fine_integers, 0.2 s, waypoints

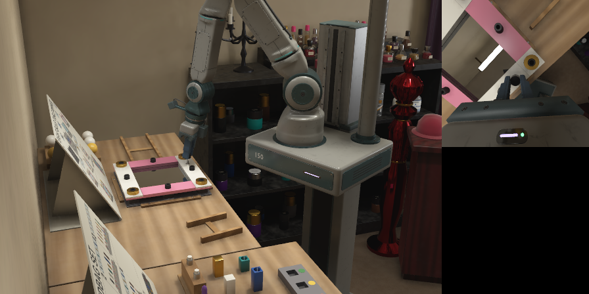R 258 -299 71, 8 -20 -98, -92 -40 1, 20. Base. Camera 1374 959 760, -66 -65 -37, -70 71 0
25810,-29911,7105,25108,-16501,2717,2019,0,0,0

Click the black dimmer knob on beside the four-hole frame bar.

25735,-29794,6298,25114,-16511,2728,0,4,-2,-4
